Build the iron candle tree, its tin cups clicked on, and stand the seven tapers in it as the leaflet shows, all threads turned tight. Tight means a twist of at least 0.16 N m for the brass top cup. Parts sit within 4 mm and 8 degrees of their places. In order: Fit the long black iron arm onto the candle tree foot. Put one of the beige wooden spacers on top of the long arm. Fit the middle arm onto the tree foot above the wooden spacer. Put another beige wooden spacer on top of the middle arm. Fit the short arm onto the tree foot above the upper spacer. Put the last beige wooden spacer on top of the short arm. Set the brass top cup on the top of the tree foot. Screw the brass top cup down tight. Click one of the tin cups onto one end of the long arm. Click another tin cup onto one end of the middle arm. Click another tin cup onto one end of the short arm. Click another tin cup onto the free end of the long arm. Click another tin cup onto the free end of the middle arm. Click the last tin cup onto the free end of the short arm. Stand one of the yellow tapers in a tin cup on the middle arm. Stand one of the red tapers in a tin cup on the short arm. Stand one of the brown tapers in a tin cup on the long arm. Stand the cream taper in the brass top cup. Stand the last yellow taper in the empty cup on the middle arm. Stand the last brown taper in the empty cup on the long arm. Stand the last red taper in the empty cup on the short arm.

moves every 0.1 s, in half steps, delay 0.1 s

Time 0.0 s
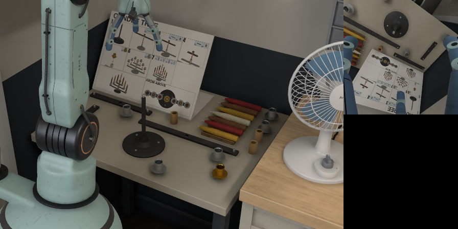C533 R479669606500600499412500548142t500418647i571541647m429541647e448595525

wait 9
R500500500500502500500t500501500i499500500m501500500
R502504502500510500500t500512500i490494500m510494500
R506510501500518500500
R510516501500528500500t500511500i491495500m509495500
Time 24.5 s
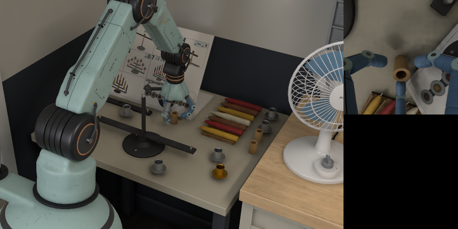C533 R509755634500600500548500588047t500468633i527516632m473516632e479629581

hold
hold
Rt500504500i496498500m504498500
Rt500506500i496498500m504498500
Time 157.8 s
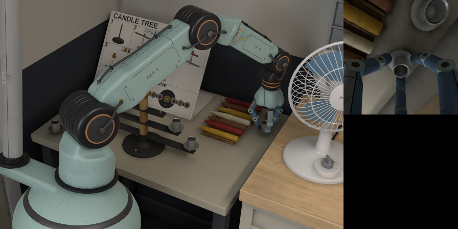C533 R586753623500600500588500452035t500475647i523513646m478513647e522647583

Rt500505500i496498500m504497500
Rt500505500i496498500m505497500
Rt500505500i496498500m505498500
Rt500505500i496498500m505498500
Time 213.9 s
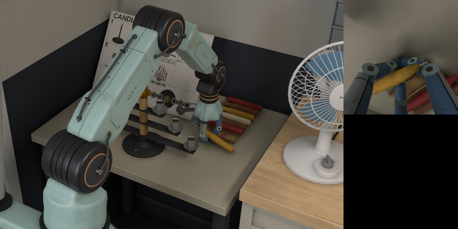C533 R535757607500600500535500594000t500492646i506504646m493504647e497636555

Ri517510501
Rm488507500
Rt500496500m494503500
hold
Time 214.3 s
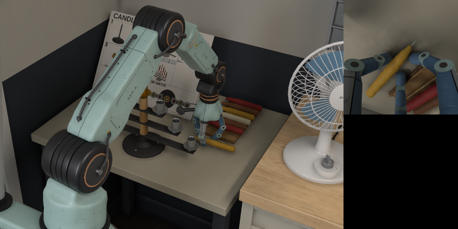C533 R535757607500600500535500593037t500472647i523513647m477513646e497636555

hold
hold
hold
hold
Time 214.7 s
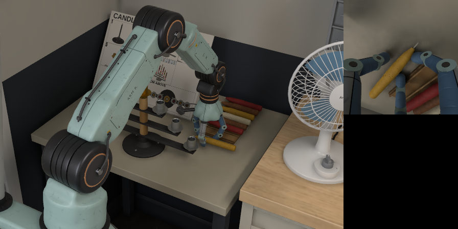C533 R535757607500600500535500593041t500471647i525514647m475514646e497636555

R512502495500506500500
R523502490500512500500
R525500490500514500500
R523500490500512500500
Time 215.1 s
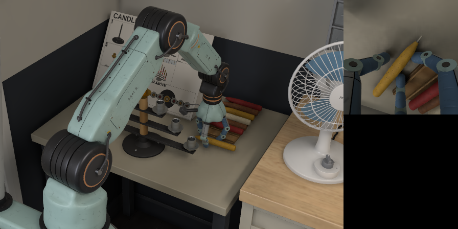C533 R538757606500600500540500592041t500471647i525514647m475514646e498636554

R514500495
R506500497500502500500
R500500500
Rt500505500i496498500m504498500
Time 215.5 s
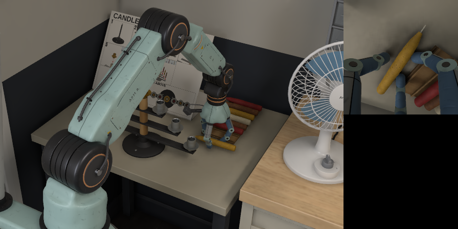C533 R541757605500600500545500589041t500471647i525514647m475514646e500637553

hold
Rt500505500i496497500m504498500
Rt500505500i495497500m504498500
Rt500505500m504498500
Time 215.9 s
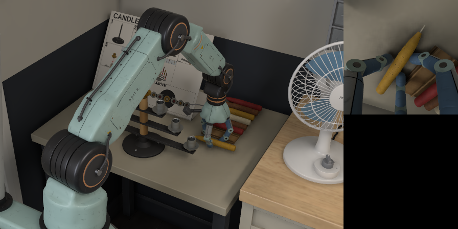C533 R541757605500600500545500589033t500476647i522512647m478513646e500637553

Rt500505500i495498500m504498500
Rt500499500i500500499m504497500
Rt500499500m504497500
Ri501500499m505496499
Rt500504498i497497499m503498498
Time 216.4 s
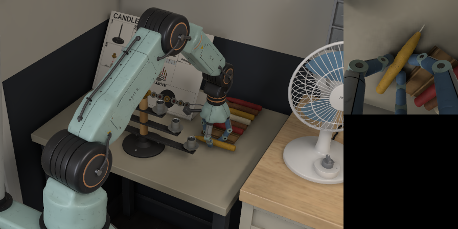C533 R541757605500600500545500589027t500478647i519512646m482511647e500637553

Rt500509497i491494497m507495496
Rt500513495i487492494m510493494
Rt500513495i487492494m510492494
Rm510492494
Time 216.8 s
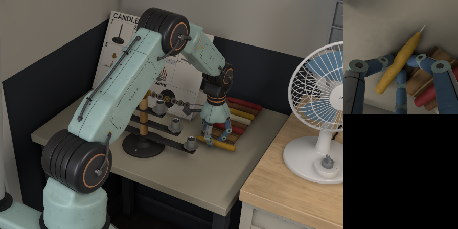C533 R541757605500600500545500589021t500479647i515510645m486510645e500637553

hold
Ri495493497
Rm505493497
R500496500
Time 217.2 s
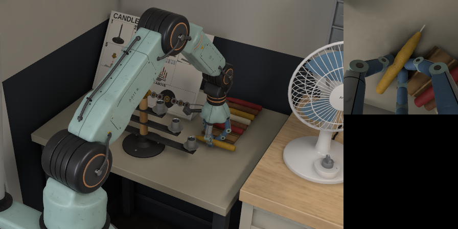C533 R541757605500600500545500589015t500479647i509510643m491510644e500637553

R500474500
R500448500502502498500
R496440500507510491500
R492442503513518485500i496492497m504492497
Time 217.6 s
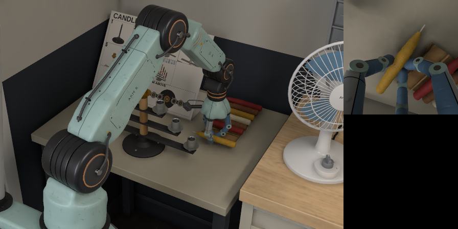C533 R541752605501600500545499589015t500479647i509510644m491510644e498633552

R490454503518520482500
R490462501520522480500
R490468499522522482500
R490470497525522486500
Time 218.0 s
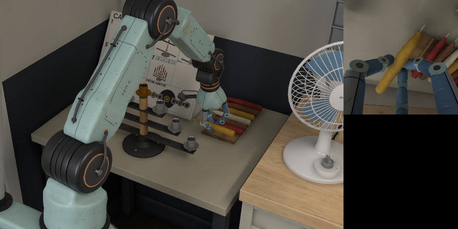C533 R540742606512599510555485582015t500479647i509509644m491509644e491622545

R489472495527520487500
R487470495529518489500
R487470495531518491500i497491497m503491497
R487470493532516495500
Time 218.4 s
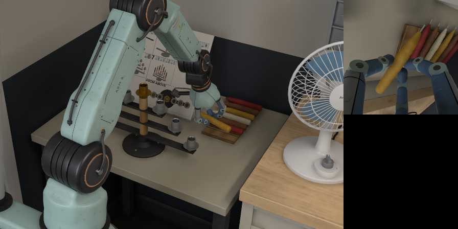C533 R537734606527592528565461565015t500479647i509509644m491509644e485614538

R485470493534514499500
R487472491534512501500
R485472491535510505500
R483472492535506509500
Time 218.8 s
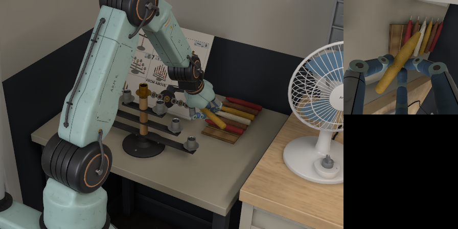C533 R535727605534582546570445545015t500479647i509509644m491509644e480608531

R481474490533504513500
R485474487533504513500
R485474487534502515500
R485472485532500517500
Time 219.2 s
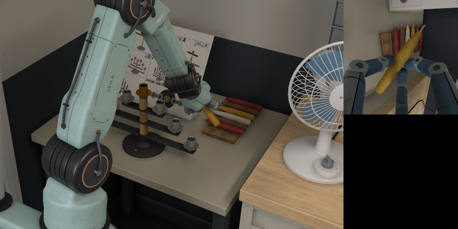C533 R531721603530570565577442528015t500479647i509509644m491509644e479605526

R485474485530496517500
R485474485530496519500
R482474484530496521500t500513494i498491497m502491497
R482476482530494521500
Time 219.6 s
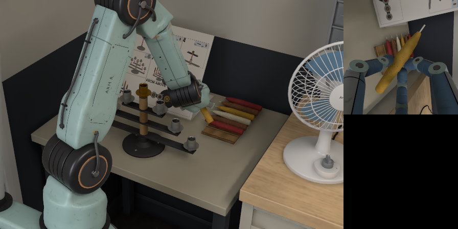C533 R527714600520556580584448515015t500479647i509509644m491509644e480604522

R482476482528492521500
R482476482526492524500
R480478482526492524500
R480480482526490524500
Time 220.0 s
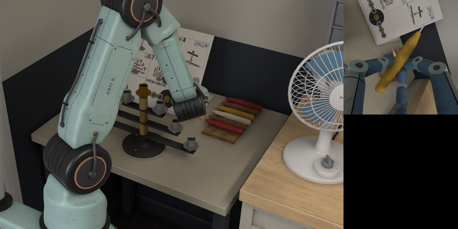C533 R522708597508540591591461509015t500478647i510508644m490508644e483605521

R482482480525488526500
R482486480523488526500
R480488478523488526500
R480492478523488526500
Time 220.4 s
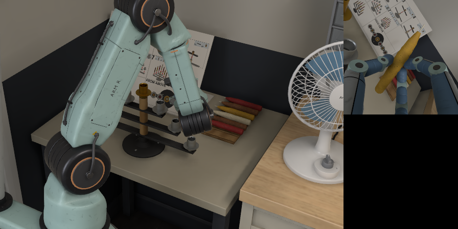C533 R518704592495523597597477510015t500478647i510508644m490508644e490608521

R478496478521488526500
R480500480518488524500
R482502484514490521500
R489502487509492515500t500514494i499491498m501492498
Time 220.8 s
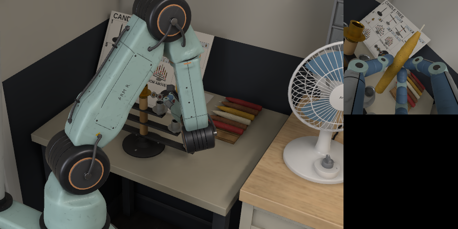C533 R513702588484506599598494516015t500478647i510508644m490508644e500614523

hold
R498500498502498502500
hold
hold
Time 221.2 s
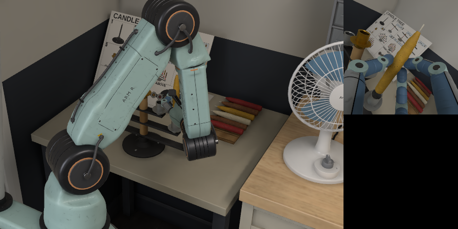C533 R511702586480500598598500520015t500478647i510508644m490508644e504616524

R502512504
R503522506
R503522506
R500518502
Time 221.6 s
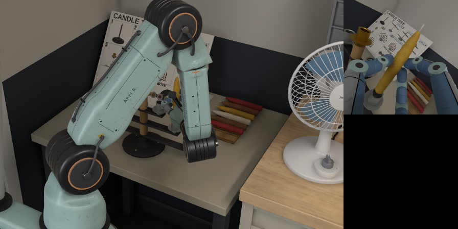C533 R511704586480500598598500520015t500478647i510508644m490508644e506619525

R500516500
R500514500
R500510500
hold
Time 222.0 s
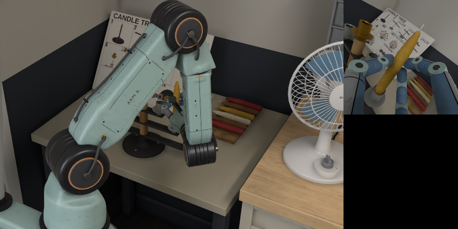C533 R511708587480500598598500520015t500478647i510508644m490508644e508622527

Ri499491497m500492498
hold
hold
R500508500
R500518500
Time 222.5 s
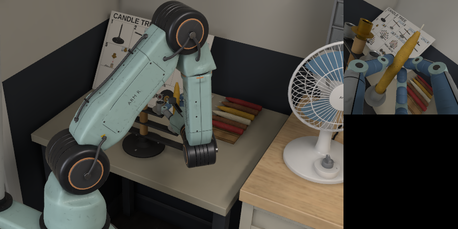C533 R511708587480500598598500520015t500478647i510508644m490508644e509622527

R502520500
R500516500t500511495i500493498m501496499
R500510500t500504499i500498500m500498500
Rt500499500i501501500m499501500
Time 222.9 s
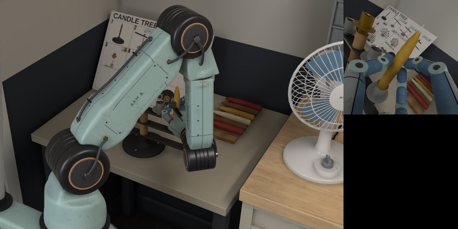C533 R511712587480500598598500520015t500478647i510508644m490508644e512625528

Rt500497500i503501500m497501500
Rt500495499i505502500m495502500
Rt500492499i513505501m486506501
Ri513505502m487505502
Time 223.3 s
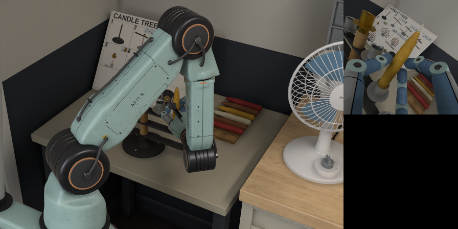C533 R512712587480500598598500520021t500475647i512510644m488510644e512626528

Rt500498500i510504502
R500500496t500497500i509504502m491504501
R506500473t500497500
R513502451498500498500i505502501
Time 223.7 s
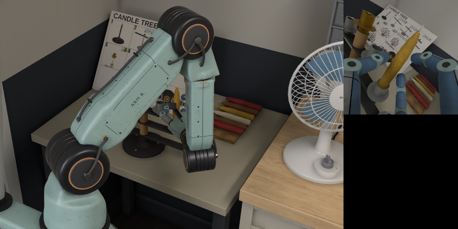C533 R511712586480500598598500520042t500469647i524515646m476515646e512626528

R530508453491504489500
R544516472484510479500
R547520492479512474500
R547522506475512472500
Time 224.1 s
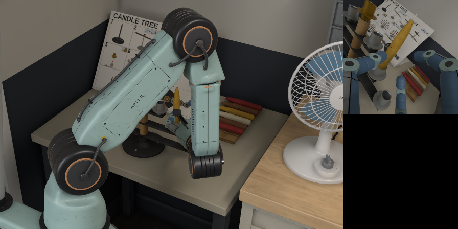C533 R518714578484508598598494516051t500466647i529516647m471517646e514623521

R547520514475512474500
R548520518475512474500
R546522520473512474500
R542520522474512476500
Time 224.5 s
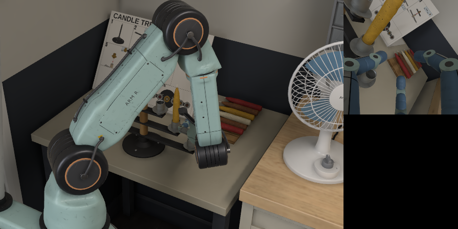C533 R527719580494525597597478511051t500466647i529516647m471517646e508618521

R541520526474512476500
R541522528473510474500
R539520530474508476500
R535518533472508477500
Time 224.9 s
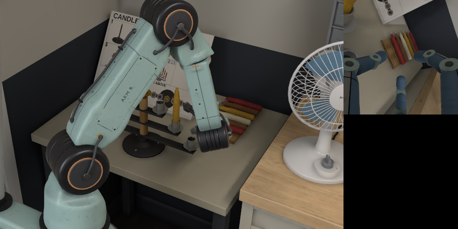C533 R538725585510545589591460510051t500466647i529516647m471517646e502615523

R531516533472508477500
R529516535471508475500
R527514536472506477500
R524514538470504479500
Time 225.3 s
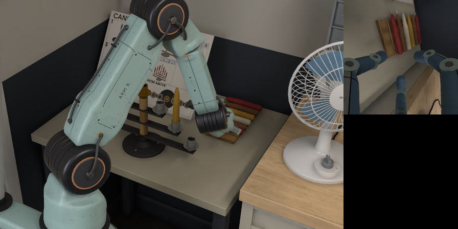C533 R546730592523559577583447516051t500466647i529516647m471517646e497614527

R520514538468502479500
R514512539468500481500
R510512539468496485500
R506512538467494487500
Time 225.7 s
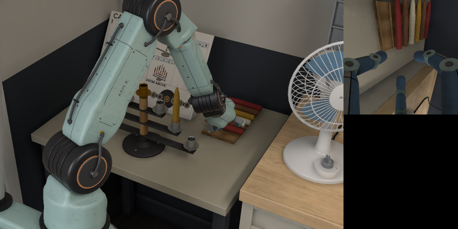C533 R551734600534571561575440528051t500466647i529516647m471517646e493615533

R502510538465494489500
R500510538465492493500
R498510538468488497500
R498510538468484501500
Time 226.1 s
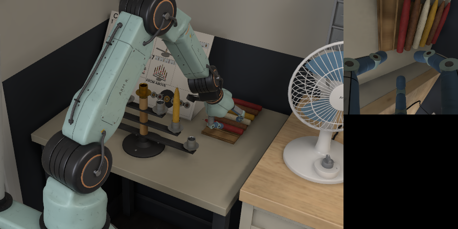C533 R551736608537582543568444548051t500466647i529516647m471517646e491618539

R496508539469482507500
R496508539471480511500
R496506539473480513500
R496506539475478514500
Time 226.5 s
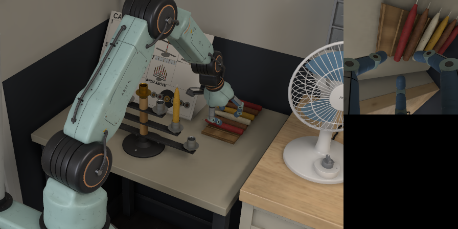C533 R551738615531591529563458565051t500466647i529516647m471517646e492624546

R495506537480476518500
R495504531484478520500
R496502522487482515500
R498502516491486511500
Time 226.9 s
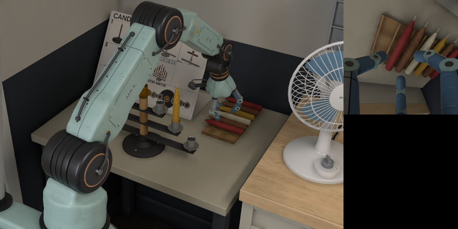C533 R549740624513598516553480583051t500466647i529516647m471517646e496634553

R499502508
R500500502500498502500
hold
hold
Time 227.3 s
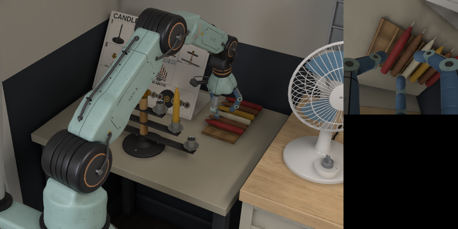C533 R548740626507599512548486587051t500466647i529516647m471517646e498638555

R500526498
R502550496
R502560498
R502554500
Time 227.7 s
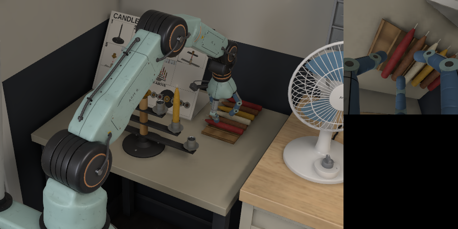C533 R548746625507599512548486587051t500466647i529516647m471517646e499640556

R500546500
R500532500
R500516498
R500512500t500504501i495497500m503498501
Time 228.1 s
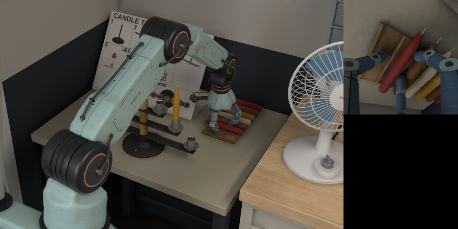C533 R548755625507599512548486586051t500466646i529516647m471517646e501645558

Rt500503501
Rt500503501m504497500
Rt500504501i495497500m505497500
Ri495497500m505497500
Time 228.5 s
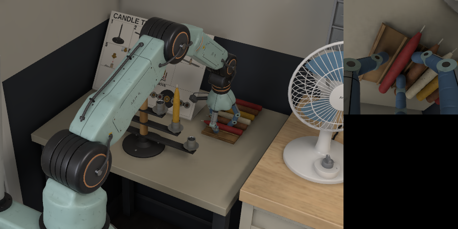C533 R548755625506599512548487587044t500469646i525514647m474516647e501645558

Rt500504501i495497500m505497500
Rt500505500i495497500m505497500
Rt500505500i495497500m505497500
Rt500505500i499500500m505497500
